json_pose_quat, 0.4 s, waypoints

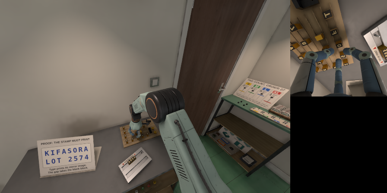R 546 66 70, -1 5 -100, -66 75 4, 28, tips 0 -22 147, 19 11 146, -19 11 147. Base. Camera 54 178 726, 80 -31 -52, -36 -93 0
{"arm": {"position": [0.546, 0.066, 0.070], "rotation": [0.004, -0.352, 0.936, 0.024], "gripper": 0.028, "thumb": [0.000, -0.022, 0.147], "index": [0.019, 0.011, 0.146], "middle": [-0.019, 0.011, 0.147]}, "base": [0.000, 0.000, 0.000]}

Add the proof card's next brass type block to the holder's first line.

{"arm": {"position": [0.672, 0.023, 0.058], "rotation": [0.014, -0.487, 0.873, 0.033], "index": [0.020, 0.012, 0.146]}}
